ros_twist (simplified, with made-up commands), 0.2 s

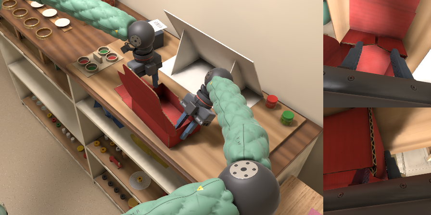R 735 77 46, -65 -2 -76, 9 -99 -5, 29. L 724 279 84, 2 -14 -99, 99 13 0, 56. Base. Camera 306 -531 939, 35 60 -72, 87 -50 1

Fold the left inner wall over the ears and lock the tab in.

right_twist: {linear: {x: -0.003, y: -0.017, z: -0.011}, angular: {x: -0.10, y: -0.02, z: 0.06}}
right_gripper: {position: 0.013}
left_twist: {linear: {x: -0.002, y: -0.002, z: 0.011}, angular: {x: 0.00, y: 0.00, z: 0.00}}
left_gripper: {position: 0.055}
cmd_vel: {linear: {x: 0.000, y: 0.000}, angular: {z: 0.00}}
